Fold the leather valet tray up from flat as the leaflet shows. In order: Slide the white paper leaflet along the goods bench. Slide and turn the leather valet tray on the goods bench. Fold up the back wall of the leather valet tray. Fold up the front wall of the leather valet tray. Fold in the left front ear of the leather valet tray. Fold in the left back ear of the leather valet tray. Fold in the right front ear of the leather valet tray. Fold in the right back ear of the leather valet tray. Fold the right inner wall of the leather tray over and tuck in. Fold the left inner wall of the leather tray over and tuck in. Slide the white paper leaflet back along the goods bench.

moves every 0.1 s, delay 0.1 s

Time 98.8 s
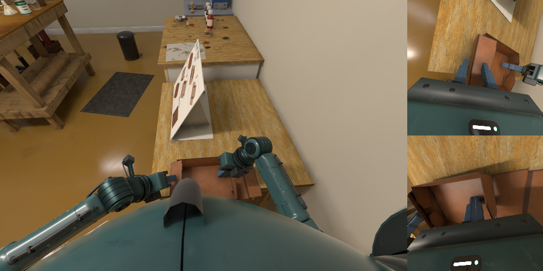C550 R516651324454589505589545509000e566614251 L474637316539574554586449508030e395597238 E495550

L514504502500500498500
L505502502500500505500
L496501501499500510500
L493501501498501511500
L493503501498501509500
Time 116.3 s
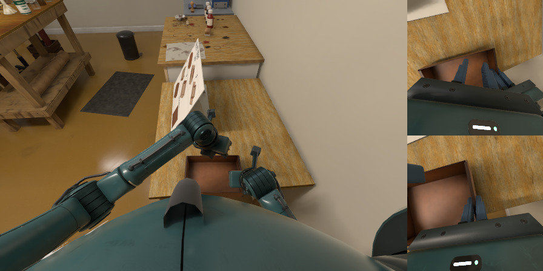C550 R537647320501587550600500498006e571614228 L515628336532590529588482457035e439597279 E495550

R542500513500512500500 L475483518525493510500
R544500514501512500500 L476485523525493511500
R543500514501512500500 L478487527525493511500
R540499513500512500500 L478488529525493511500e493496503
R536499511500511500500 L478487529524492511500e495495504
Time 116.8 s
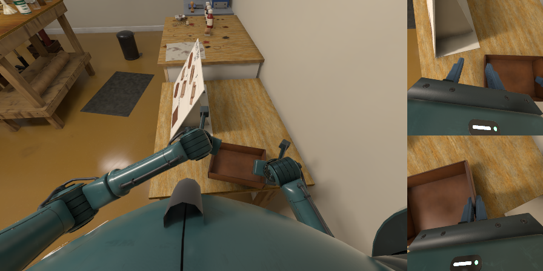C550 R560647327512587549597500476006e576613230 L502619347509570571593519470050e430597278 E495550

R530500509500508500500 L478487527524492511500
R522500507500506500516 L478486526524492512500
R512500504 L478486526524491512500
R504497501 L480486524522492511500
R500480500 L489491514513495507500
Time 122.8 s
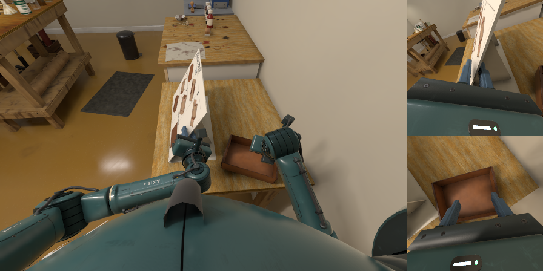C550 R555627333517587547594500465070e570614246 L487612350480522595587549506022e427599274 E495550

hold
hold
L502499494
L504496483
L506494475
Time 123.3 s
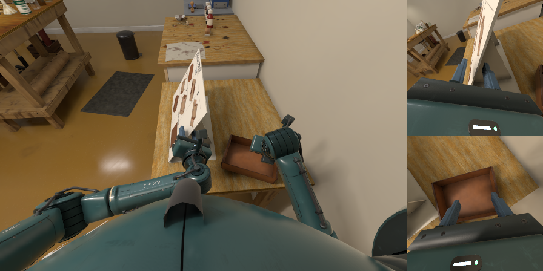C550 R555627333517587547594500465070e570614246 L488612348480522595586550507036e427599274 E495550

L506494473e501504494
L496492477500500500534e492501495
L478489484e476497493
L465488488e466494491
L462488490e463491489
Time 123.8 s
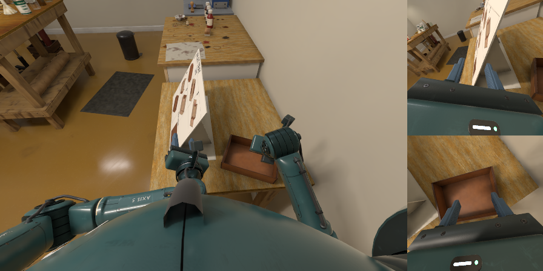C550 R555627333517587547594500465070e570614246 L483607336480522595586550506052e422600270 E495550

L471490492
L487495496
hold
hold
hold
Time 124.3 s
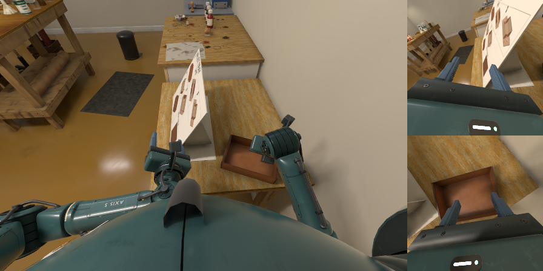C550 R555627333517587547594500465070e570614246 L473604333480522595586550506070e410597266 E495550

hold
hold
hold
hold
hold
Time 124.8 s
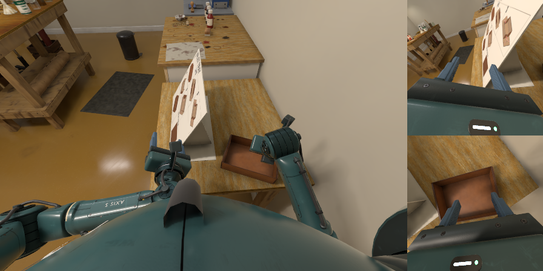C550 R555627333517587547594500465070e570614246 L473604333480522595586550507070e411597267 E495550

hold
hold
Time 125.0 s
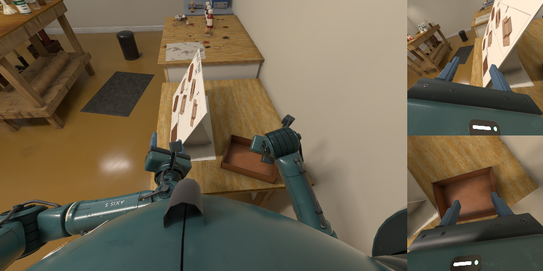C550 R555627333517587547594500465070e570614246 L473604333480522595586550507070e411597267 E495550

hold
hold
hold
hold
hold
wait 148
done
